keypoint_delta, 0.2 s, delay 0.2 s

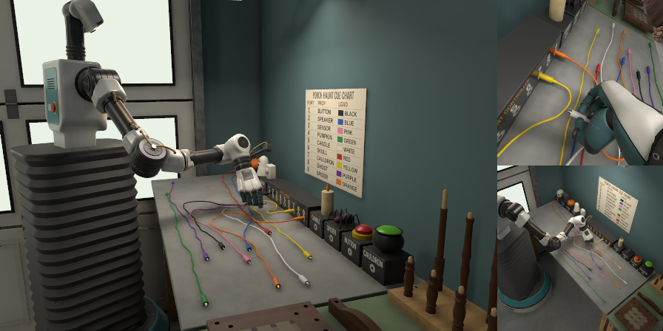R 29 386 1242, 18 96 19, 20 16 -97, 0, tips 16 34 106, 19 54 109, 7 45 62, -10 42 56, -22 42 51. Base. Camera 419, 0 19 98, 100 2 0

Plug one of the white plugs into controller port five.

R519519527496500500497499509t501511494i503486491m500499501r500500501l501499501 B500500500
